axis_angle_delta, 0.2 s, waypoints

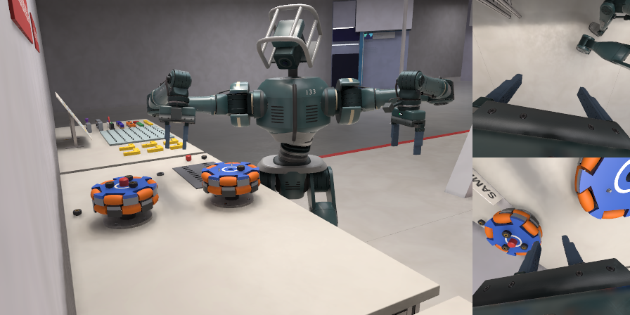R 439 -391 210, 29 -6 -95, -11 99 -10, 42. L 361 339 173, 0 -1 -100, -96 -27 0, 110. Base. Camera 1619 -89 480, -96 -9 -26, -8 100 -4

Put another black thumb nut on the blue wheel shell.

right position: 0.8 -5.9 -0.5; rotation: 0.14 -0.56 -0.82 5.5
left position: 0.0 0.0 0.0
base: 0.0 0.0 0.0
